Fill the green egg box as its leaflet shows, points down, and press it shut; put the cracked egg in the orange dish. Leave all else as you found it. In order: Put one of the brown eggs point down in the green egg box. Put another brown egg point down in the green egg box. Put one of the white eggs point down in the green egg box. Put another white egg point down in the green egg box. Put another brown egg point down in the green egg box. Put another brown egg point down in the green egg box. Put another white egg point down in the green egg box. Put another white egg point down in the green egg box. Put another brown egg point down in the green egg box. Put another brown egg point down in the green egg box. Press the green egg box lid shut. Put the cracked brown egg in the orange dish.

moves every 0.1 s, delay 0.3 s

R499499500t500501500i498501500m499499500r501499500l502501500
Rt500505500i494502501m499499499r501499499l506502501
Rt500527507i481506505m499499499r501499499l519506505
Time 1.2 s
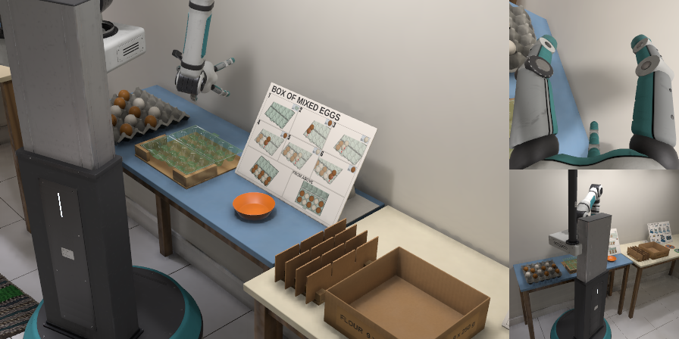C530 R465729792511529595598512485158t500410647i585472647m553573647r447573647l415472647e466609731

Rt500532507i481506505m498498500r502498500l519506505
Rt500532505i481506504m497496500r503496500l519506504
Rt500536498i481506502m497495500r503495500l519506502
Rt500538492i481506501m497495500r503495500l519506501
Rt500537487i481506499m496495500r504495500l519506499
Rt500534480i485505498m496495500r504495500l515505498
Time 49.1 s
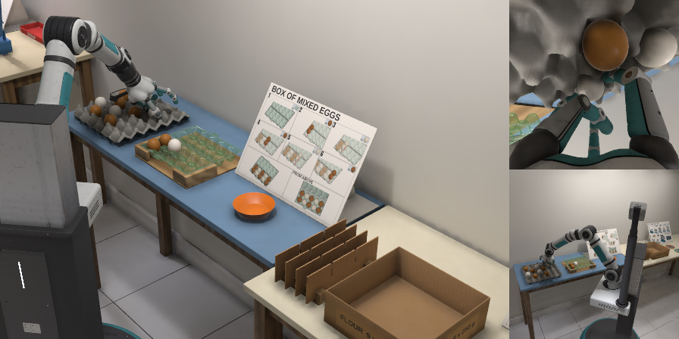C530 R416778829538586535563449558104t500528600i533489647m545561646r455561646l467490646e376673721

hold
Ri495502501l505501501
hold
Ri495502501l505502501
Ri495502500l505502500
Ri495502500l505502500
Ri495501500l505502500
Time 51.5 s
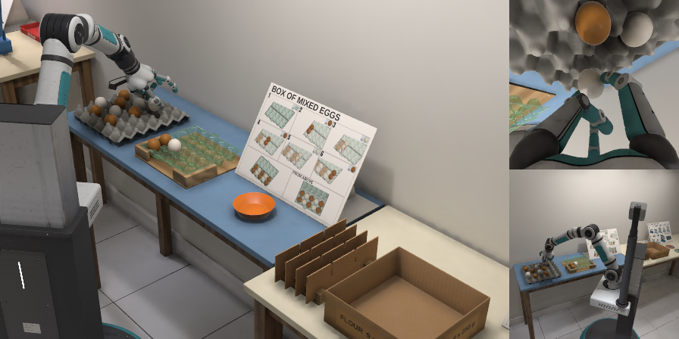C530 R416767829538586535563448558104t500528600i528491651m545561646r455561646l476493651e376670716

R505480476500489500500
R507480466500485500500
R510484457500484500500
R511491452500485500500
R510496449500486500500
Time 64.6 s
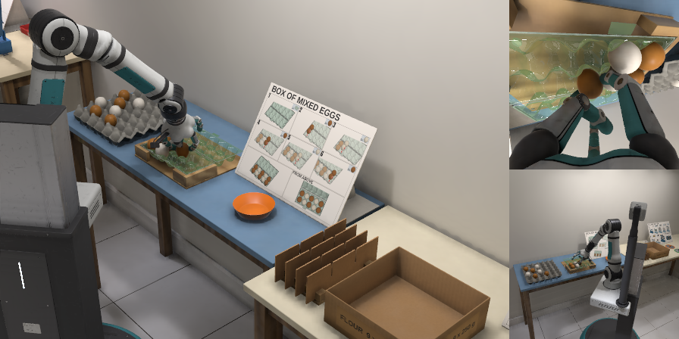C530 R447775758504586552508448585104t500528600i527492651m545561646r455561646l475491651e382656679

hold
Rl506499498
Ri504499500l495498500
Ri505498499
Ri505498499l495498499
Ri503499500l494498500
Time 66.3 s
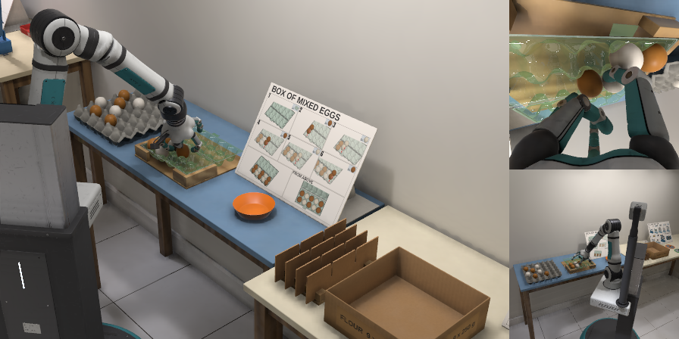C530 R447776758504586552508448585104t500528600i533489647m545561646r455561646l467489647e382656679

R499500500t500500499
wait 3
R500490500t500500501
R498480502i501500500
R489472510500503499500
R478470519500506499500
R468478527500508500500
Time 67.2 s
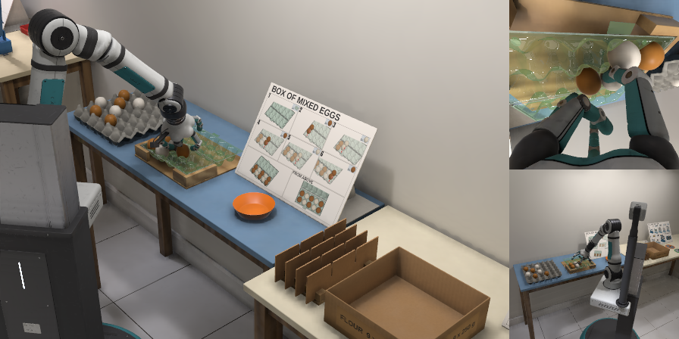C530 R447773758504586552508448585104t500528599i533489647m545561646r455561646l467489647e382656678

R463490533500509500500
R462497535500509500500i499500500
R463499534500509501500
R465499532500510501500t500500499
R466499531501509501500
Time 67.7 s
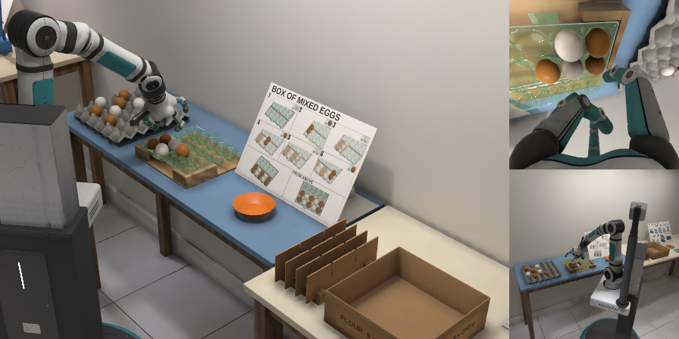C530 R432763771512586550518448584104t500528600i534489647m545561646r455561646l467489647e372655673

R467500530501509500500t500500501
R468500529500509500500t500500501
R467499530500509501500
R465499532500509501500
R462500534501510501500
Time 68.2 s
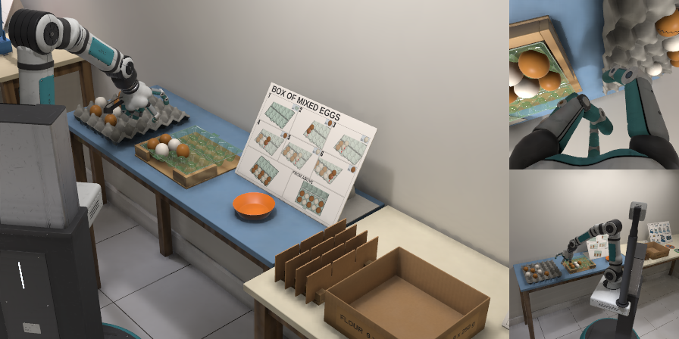C530 R413763788520586547532449580104t500528600i533489647m545561646r455561646l467489647e371655677

R461500535501510500500
R461499535500510500500
R461499536500511501500t500500499
R461499536501511501500
R462500535501510500500
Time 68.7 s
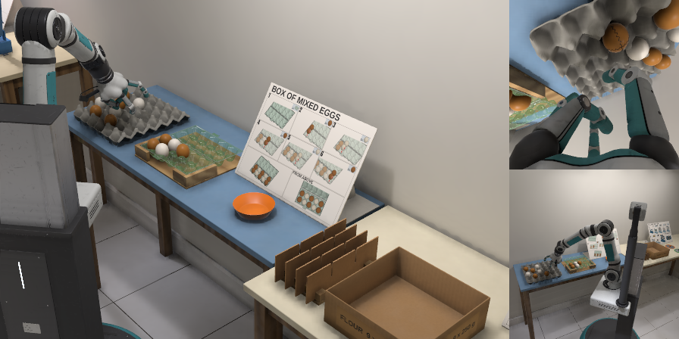C530 R393763806528586543545449573104t500528600i533489647m545561646r455561646l467489647e369657690

R463501534501509500500
R465504532500509501500t500500501
R469506527500508501500
R479509518501505500500
R489509510501503500500
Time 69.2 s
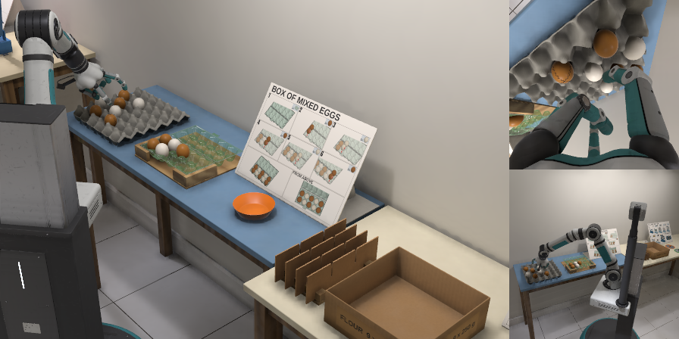C530 R374763823535586537558449564104t500528599i533489647m545561646r455561646l467489647e362665708

R497505503
hold
hold
hold
hold
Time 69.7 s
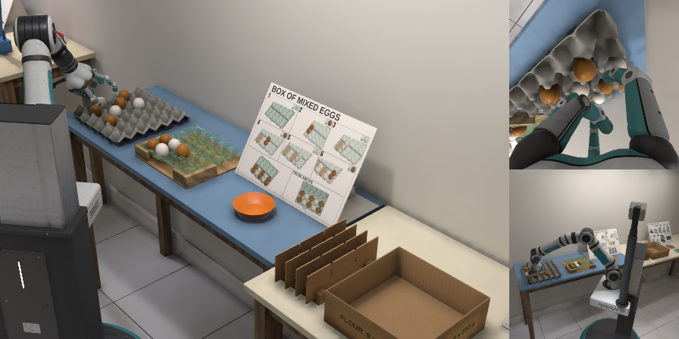C530 R364768832538586534564449558104t500528600i533489647m545561646r455561646l467489647e357672719

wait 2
R501498499
hold
Rt500500499
R501499499
hold
R501503499
R502510499t500500501
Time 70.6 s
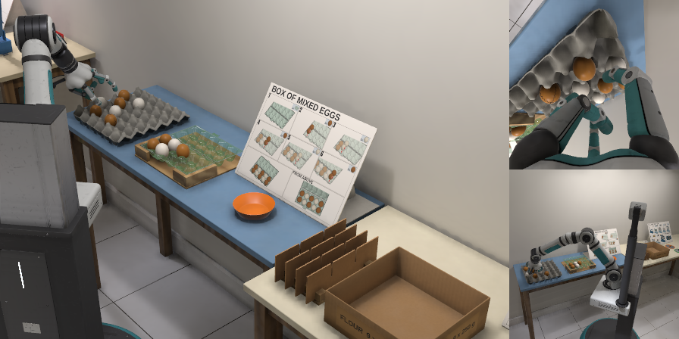C530 R364768832538586534564449558104t500528600i533489647m545561646r455561646l467489647e357672719

R502516499
R501519499
R501517499
R501512499
R501506499
hold
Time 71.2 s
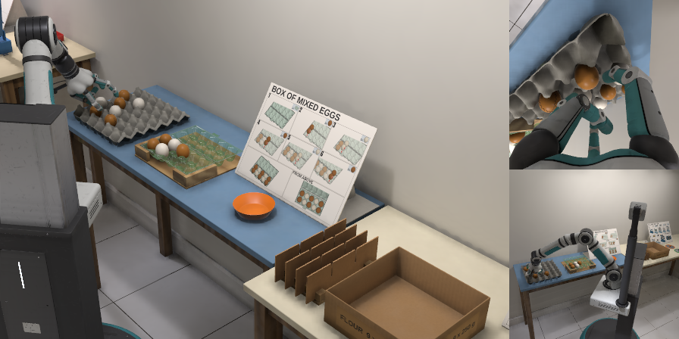C530 R364774832538586534564449558104t500528600i533489647m545561646r455561646l467489647e357673721

hold
Ri498501500l502501500
Ri495502501l505502501
hold
Ri495502501l505502501
Ri495502501l505502501
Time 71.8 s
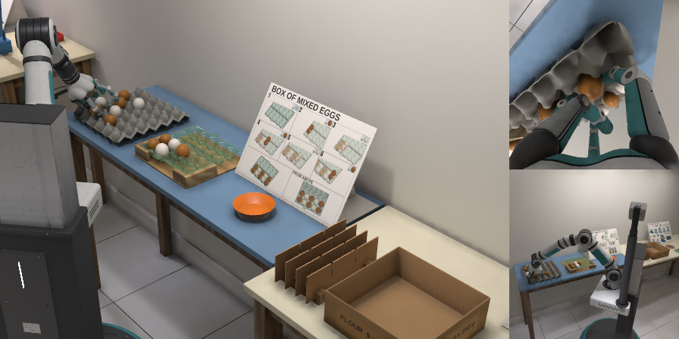C530 R364778832538586534564449558104t500528600i532489647m545561646r455561646l467489646e357674723

Rt500500499i495502500l505501500
Ri495501500l505501500
Ri495501500l505501500
Ri494500500l505501500
Ri494500500l505501500
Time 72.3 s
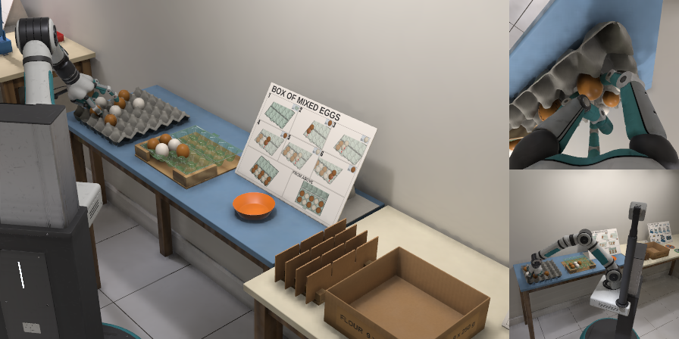C530 R364778832538586534564449558104t500528600i527492649m545561646r455561646l474492648e357674723

R501500499t500500501i493500499l506501500
Rl507501499
hold
R502500499
R502494499
R501485499
R501475500
R500470499
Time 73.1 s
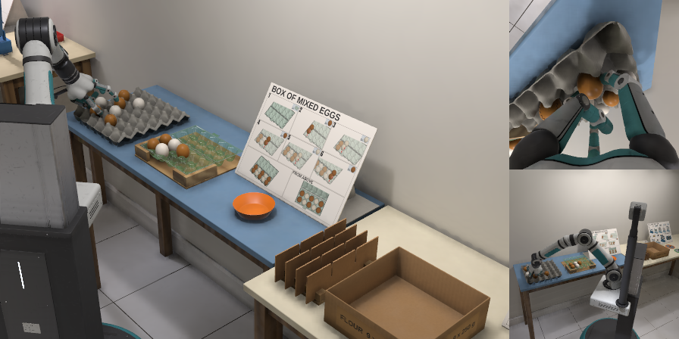C530 R364777832538586534564449558104t500528600i527491651m545561646r455561646l475492651e357674722

R501480498
R501492499
hold
hold
R504492495500496500500
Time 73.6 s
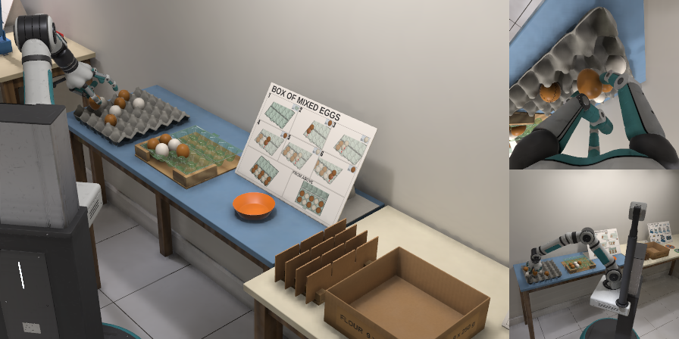C530 R364767832538586534564449558104t500528600i527491651m545561646r455561646l475492651e357671719

R509485489500492500500
R518479479500489501500
R526479470500487501500
R532484464501487500500
R535492460500489500500
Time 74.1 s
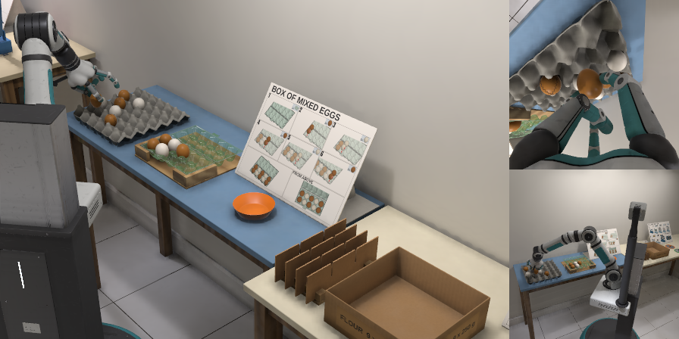C530 R367763829535586537559449563104t500528600i527491651m545561646r455561646l475492651e359669715

R536496459500491500500
R536498460500491500500
R536499460500491500500
R536500459499492500500
R536499459499492500500
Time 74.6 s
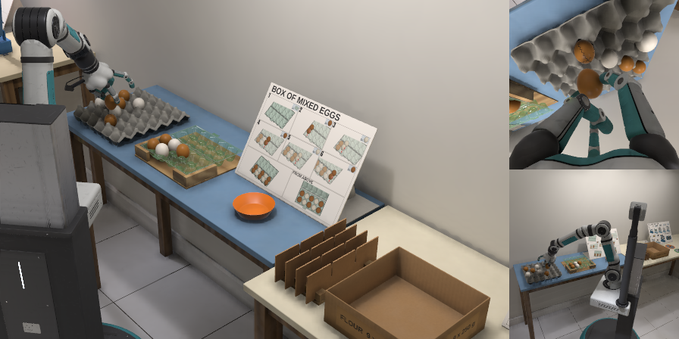C530 R382758812527586544546449573104t500528600i527491651m545561646r455561646l475492651e367658693

R536499459500492500500
R536499459500491500500
R536499460499491499500
R535499461499492499500
R534500461500492500500
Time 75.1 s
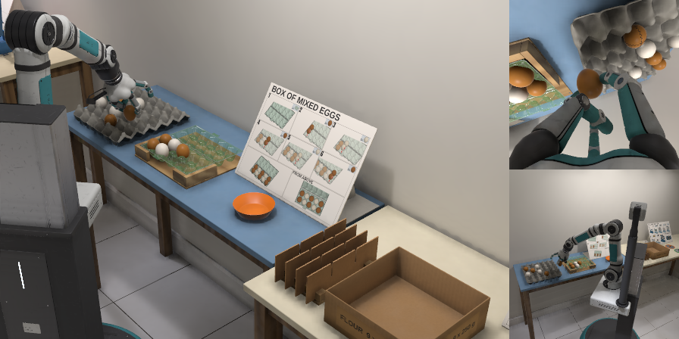C530 R404758789518586548532449579104t500528600i527491651m545561646r455561646l475492651e369655675

R535500461500491500500
R536500461500491499500
R536502461500491499500
R534507461499491499500
R529517467499493500500
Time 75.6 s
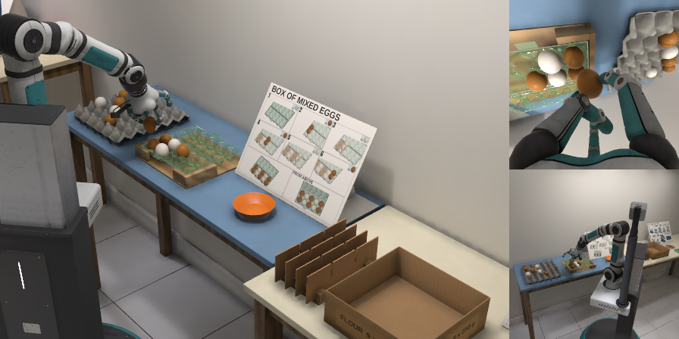C530 R423758768510586551519448583104t500528600i527491651m545561646r455561646l475492651e365654665

R523527474499495500500
R514531485499497499500
R506529494
R501523499
R499516499500500500500
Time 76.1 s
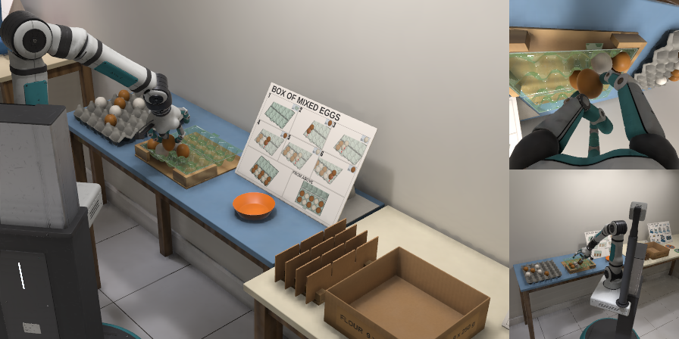C530 R438766751504586552508448585104t500528600i527491651m545561646r455561646l475492651e368654668

R499508499
hold
R500500500
hold
Ri503499500l495498500
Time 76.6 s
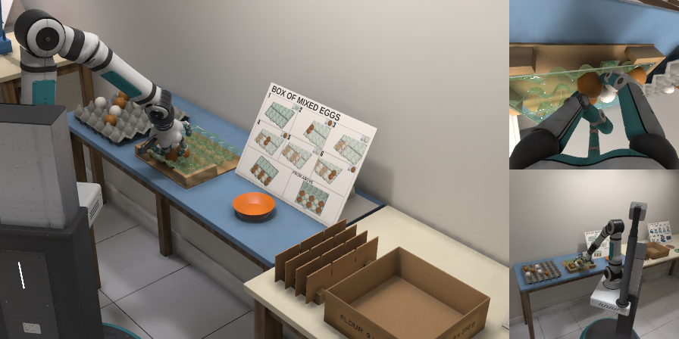C530 R439775751504586551507448585104t500528600i526491651m545561646r455561646l475492651e375655673

Ri504499500l494498500
Ri506498501
Ri507497501l496499500
Rl499500500
Ri503499499l499499499
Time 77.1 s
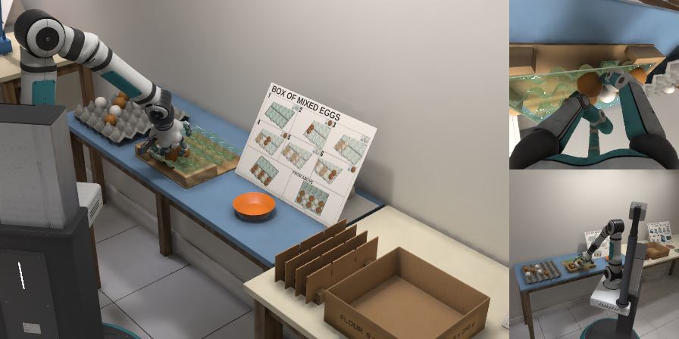C530 R439776751504586551507449585104t500528600i528492650m545561646r455561646l471491651e375655673

Ri504498499l498499499
Ri505498499
Ri502499498l500500498
Ri500500498
Ri496501498l501500499
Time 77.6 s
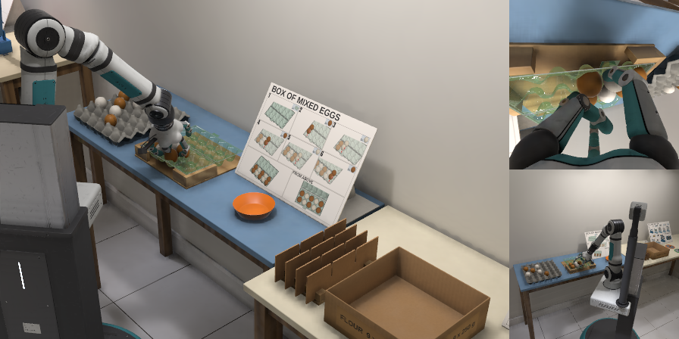C530 R439776751504586551507449585104t500528600i534489650m545561646r455561646l468490650e375655673

Rl499500499
Ri498500499
Ri500500499
Rl499499499
R500500500
R499500501i501500500
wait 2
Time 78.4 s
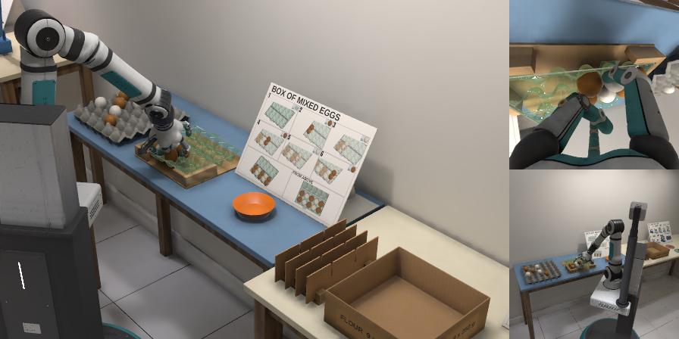C530 R439776751504586551507449585104t500528600i532489647m545561646r455561646l468490647e375655673

hold
R500490500
R499480502
R492472511500503500500
R484471522500506500500
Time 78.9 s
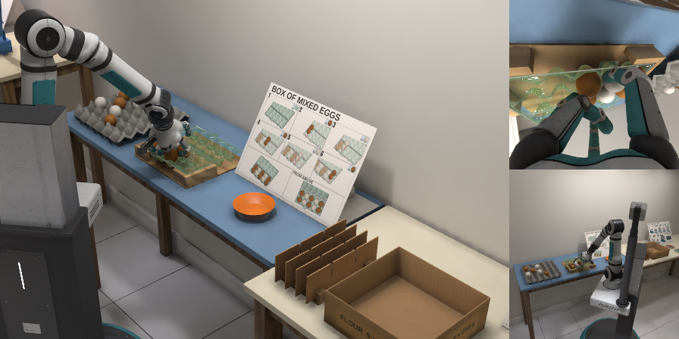C530 R439775751504586551507449585104t500528600i533489647m545561646r455561646l467489647e375655673

R477479533500508500500
R472490539500510500500
R472496541500511500500t500500499
R473498539500510500500
R474499537501510501500
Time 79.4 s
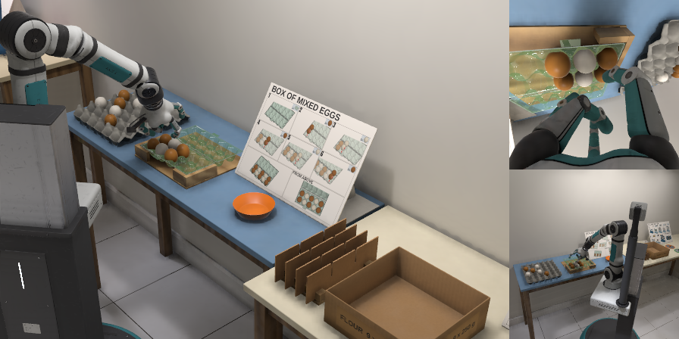C530 R431763762509586550515449584104t500528600i533489647m545561646r455561646l467489647e367654668

R475499535501510501500
R476500534501510501500t500500501
R476500535500509500500
R475499536500509500500
R473499538501511500500
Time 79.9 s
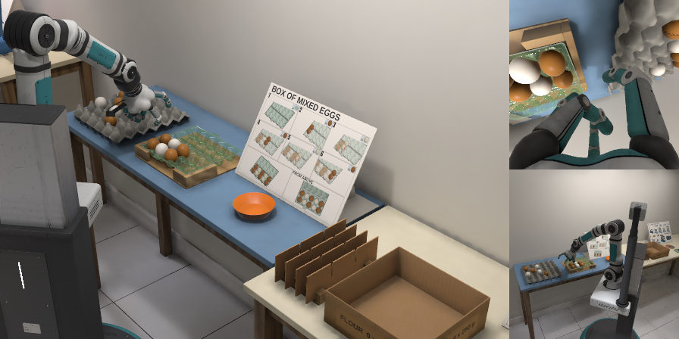C530 R416763782519586548531449580104t500528599i533489647m545561646r455561646l467489647e369654673

R471499540501512501500
R470499542501511501500
R470499543500511500500
R470500543500512500500
R471501543501512501500
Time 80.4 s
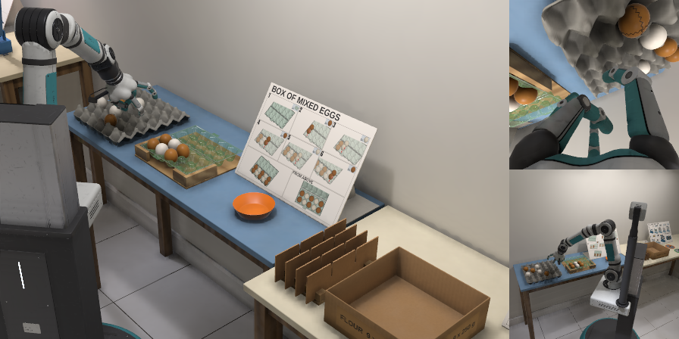C530 R401763803527586543546449573104t500528600i533489647m545561646r455561646l467489647e371657687

R473503540501510501500
R475505535501509500500
R482508525501507500500
R489510515501504500500
R496506506t500500499
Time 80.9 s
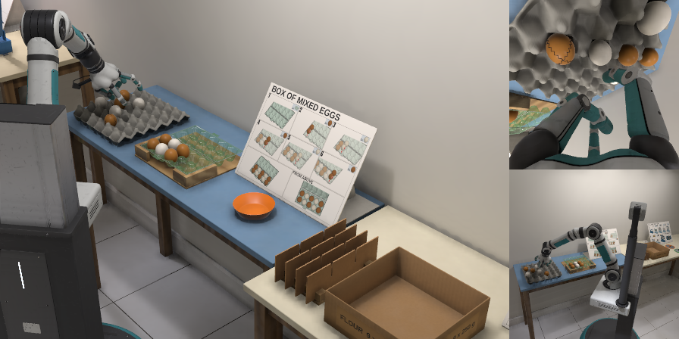C530 R387764823535586537559450563104t500528600i533489647m545561646r455561646l467489647e366665709

R499501501500500500500
hold
hold
Rt500500501
hold
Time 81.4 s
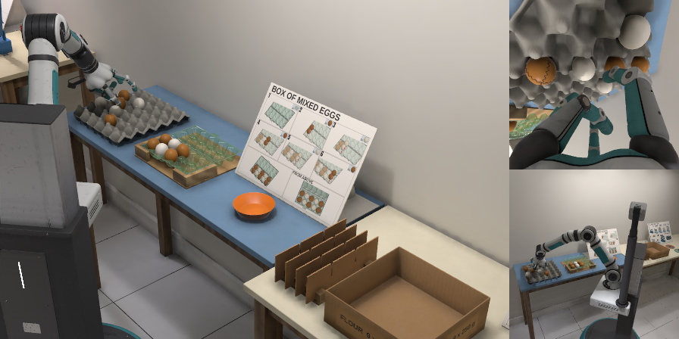C530 R381767831538586534563449558104t500528599i533489647m545561646r455561646l467489647e364670717

R501499498
R502499498
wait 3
R501505499
R501513499
R501518499
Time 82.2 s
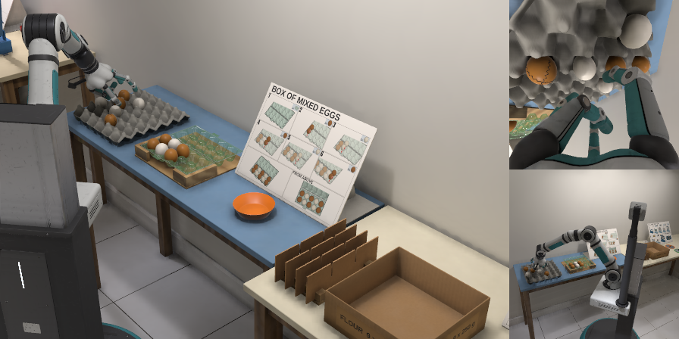C530 R381767831538586534563449558104t500528600i533489647m545561646r455561646l467489647e364670717

R500519500
R500516499
R500510499
R501504499t500500499
R501501499500501501500
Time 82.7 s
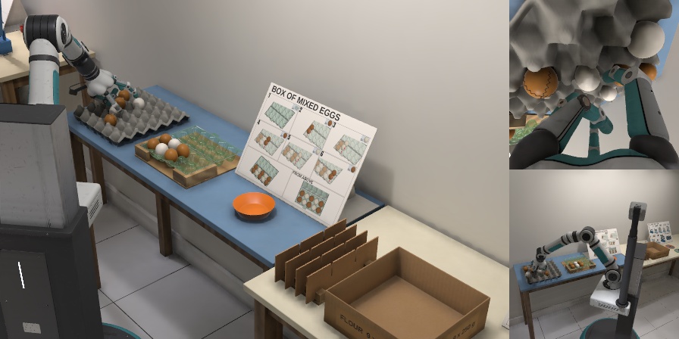C530 R381775831538586534563449558104t500528601i533489647m545561646r455561646l467489647e363672720

hold
hold
Ri495502501l505502501
Rt500500501
Rl505502501
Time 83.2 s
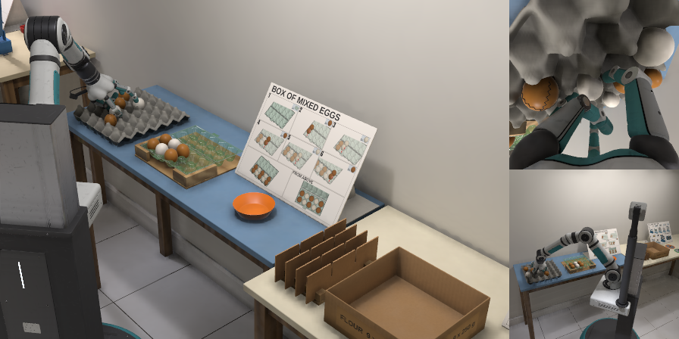C530 R381778831537586534564450558104t500528600i533489647m545561646r455561646l467489647e363673721

Ri495501500l505502500
Ri495501501l505502501
Ri495501500l505502500
Ri495501500l505502500
Ri495501500l505501500
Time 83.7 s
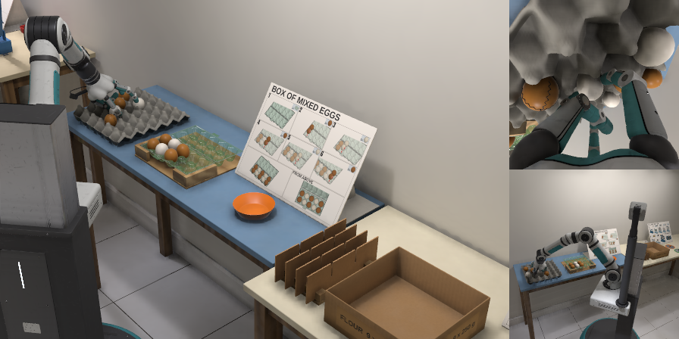C530 R381778831537586534564450558104t500528600i528491648m545561646r455561646l472491648e363673721

Rl505501500
Ri494501500l507501499
Ri493501499
hold
R502499499
R502493499
R501485499
